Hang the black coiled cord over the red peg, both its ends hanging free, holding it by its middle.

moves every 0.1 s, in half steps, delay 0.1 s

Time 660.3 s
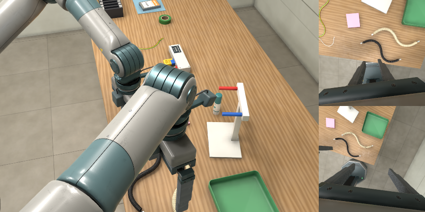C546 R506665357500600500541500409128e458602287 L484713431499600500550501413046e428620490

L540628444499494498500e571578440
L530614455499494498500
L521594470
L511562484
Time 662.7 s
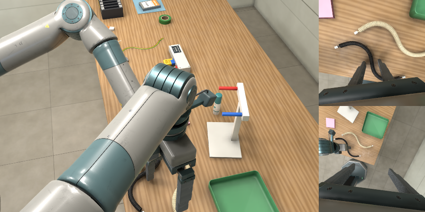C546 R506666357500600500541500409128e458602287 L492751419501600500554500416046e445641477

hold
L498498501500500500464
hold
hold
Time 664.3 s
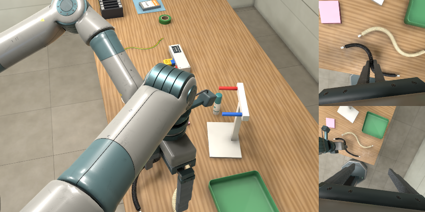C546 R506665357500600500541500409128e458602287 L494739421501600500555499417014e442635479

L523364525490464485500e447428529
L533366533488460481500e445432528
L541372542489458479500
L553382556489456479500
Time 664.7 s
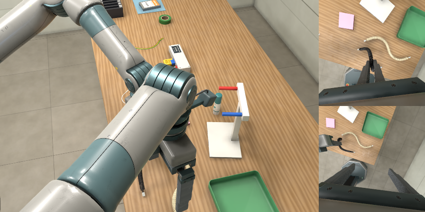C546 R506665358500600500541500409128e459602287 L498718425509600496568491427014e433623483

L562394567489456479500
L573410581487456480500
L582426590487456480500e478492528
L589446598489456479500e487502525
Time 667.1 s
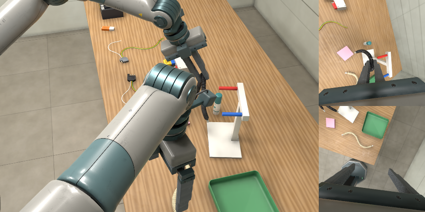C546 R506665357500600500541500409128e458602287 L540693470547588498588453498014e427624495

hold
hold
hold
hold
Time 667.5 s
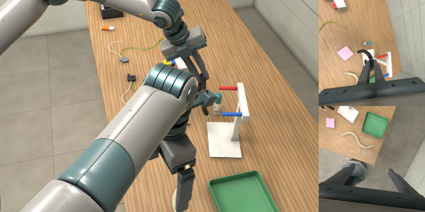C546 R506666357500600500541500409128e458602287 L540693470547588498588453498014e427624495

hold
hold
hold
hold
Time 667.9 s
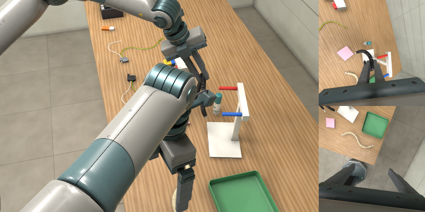C546 R506665357500600500541500409128e458602287 L540693470547588498588453498014e427624495

hold
hold
hold
hold
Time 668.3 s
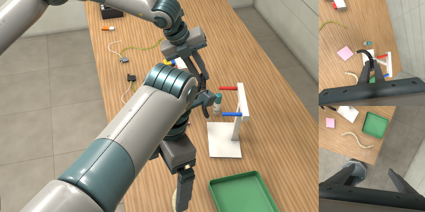C546 R506665357500600500541500409128e458602287 L540693470547588498588453498014e427624495

hold
hold
hold
hold
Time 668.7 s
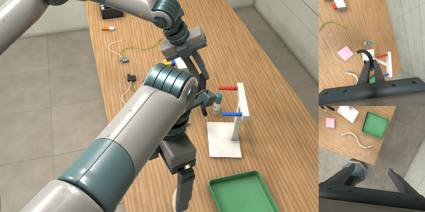C546 R506665357500600500541500409128e458602287 L540693470547588498588453498014e427624495

hold
hold
hold
hold
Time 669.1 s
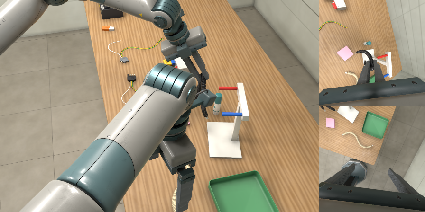C546 R506665357500600500541500409128e458602287 L540693470547588498588453498014e427624495

hold
hold
hold
hold
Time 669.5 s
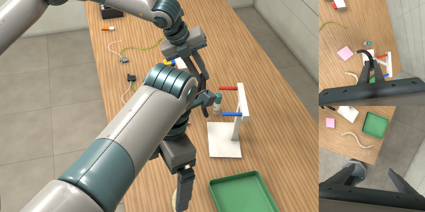C546 R506665357500600500541500409128e458602287 L540693470547588498588453498014e427624495

hold
hold
hold
L512498500
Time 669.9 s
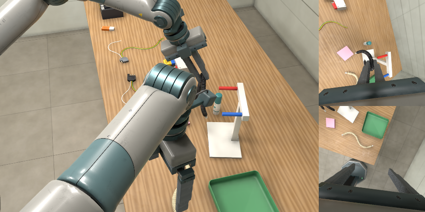C546 R506665357500600500541500409128e458602287 L540693470547588498588453498014e427624495

L529500498502502499500
L553502497
L571504495
L582506495
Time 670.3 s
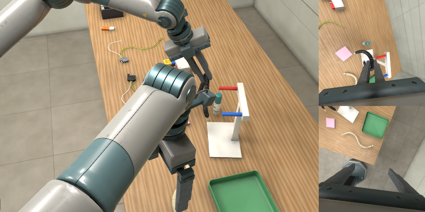C546 R506665358500600500541500409128e458602287 L544693470547588498588453497014e430626493

L582506495502502499500
L569512496
L551516498
L531520499
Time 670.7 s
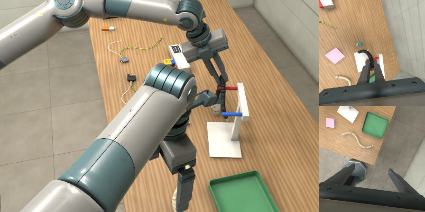C546 R506666357500600500541500409128e458602287 L557694469546589498589454496014e441636482

L516520499
L506514501
hold
hold
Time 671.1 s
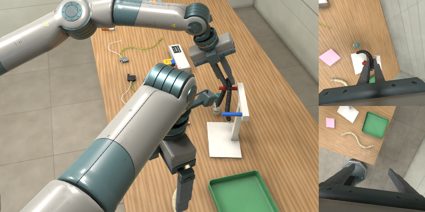C546 R506665358500600500541500409128e458602287 L561698469547588498588453496014e444641478

hold
hold
hold
hold
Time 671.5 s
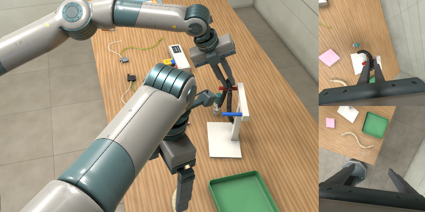C546 R506665357500600500541500409128e458602287 L561698469547588499588453496014e445642478

L493496500
hold
hold
hold
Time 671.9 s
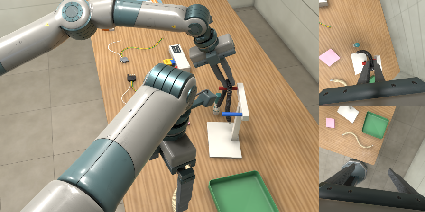C546 R506666357500600500541500409128e458602287 L561698469547588499588453496014e444641478

hold
hold
hold
hold
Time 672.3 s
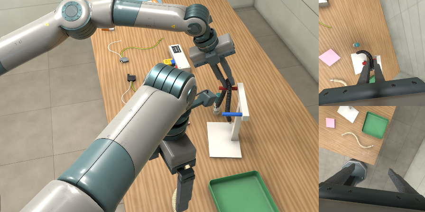C546 R506666357500600500541500409128e458602287 L561698469547588499588453496014e444641479

hold
hold
hold
hold
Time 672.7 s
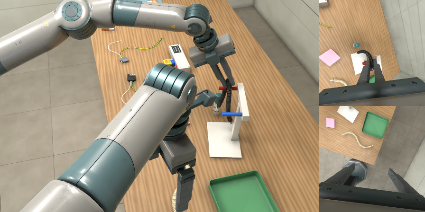C546 R506666357500600500541500409128e458602287 L561698469547588499588453496014e444641479

hold
hold
hold
hold
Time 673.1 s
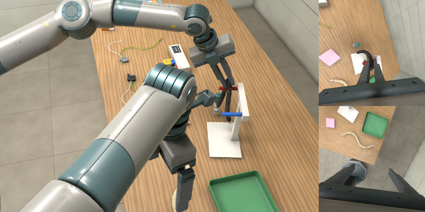C546 R506666357500600500541500409128e458602287 L561698469547588499588453496014e444641479

hold
hold
hold
hold
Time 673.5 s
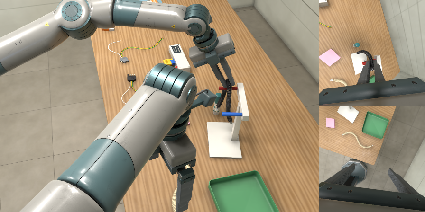C546 R506665357500600500541500409128e458602287 L561698469547588499588453496014e444641479

hold
hold
hold
hold
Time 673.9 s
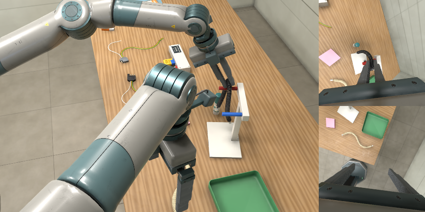C546 R506665357500600500541500409128e458602287 L561698469547588499588453496014e444641479

hold
hold
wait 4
L497498502500500500510
L497498502500500500509
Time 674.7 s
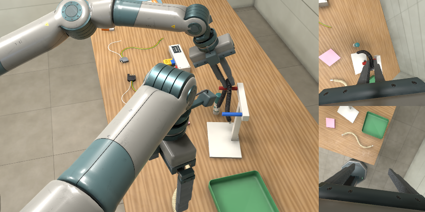C546 R506665357500600500541500409128e458602287 L561698469547588499588453496017e444641479

L496496500
L488486500
L479468501499500498506
L463442502
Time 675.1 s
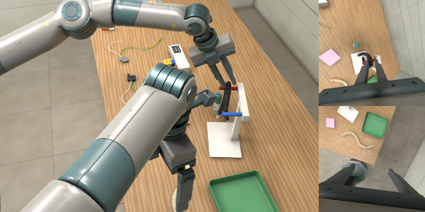C546 R506666357500600500541500409128e458602287 L561697469546589499588453496023e444641478

L450422503499500498515e464438525
L436410503
L427410504500500500516
L431426504
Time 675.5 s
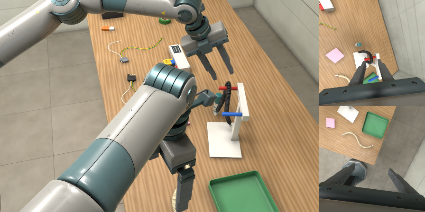C546 R506665358500600500541500409128e458602287 L554686469548588498588452496058e438632483

L444446505
L463468502
hold
hold
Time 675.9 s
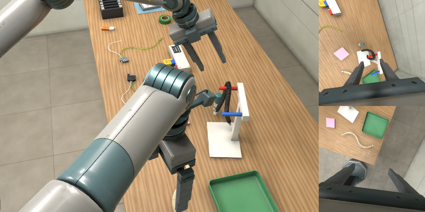C546 R506665357500600500541500409128e458602287 L546678469548588499588452496060e430622488

hold
hold
hold
hold
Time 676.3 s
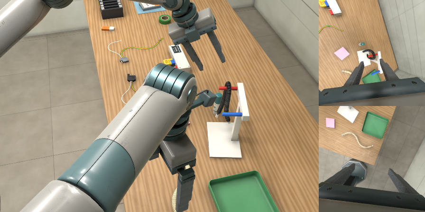C546 R506666357500600500541500409128e458602287 L545677469547588498588453496060e430622489

hold
hold
hold
hold
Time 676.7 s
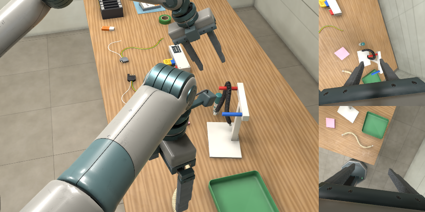C546 R506666357500600500541500409128e458602287 L545677469547588498588453496060e430622489

hold
hold
hold
hold
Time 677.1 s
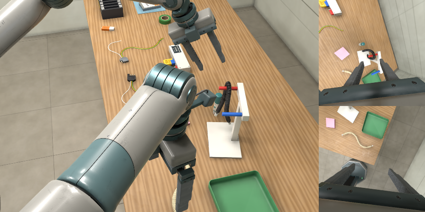C546 R506665357500600500541500409128e458602287 L545677469547588498588453496060e430622489

hold
hold
hold
hold
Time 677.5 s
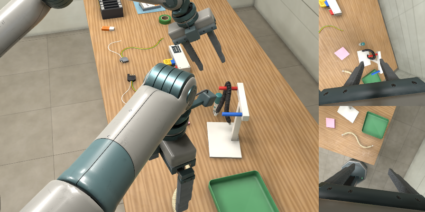C546 R506665357500600500541500409128e458602287 L545677469547588498588453496060e430622489

hold
hold
hold
hold
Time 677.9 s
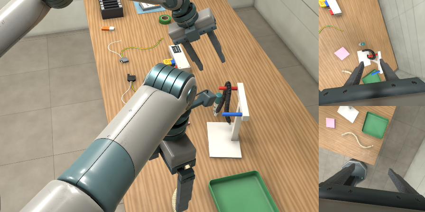C546 R506665357500600500541500409128e458602287 L545677469547588498588453496060e430622489

done
